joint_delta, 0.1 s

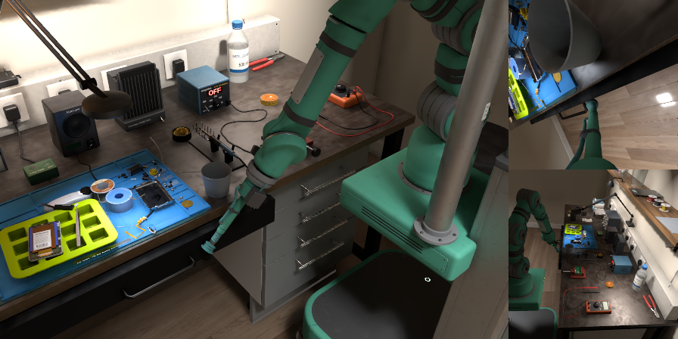R joints -69 6 38 110 3 -9 -88, 260 528 26, 20 52 -83, -29 -77 -56, 40. Torso joints 404. Camera -424 922 805, 65 -50 -58, -61 -79 0

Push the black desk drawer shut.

R507502501498494500504500
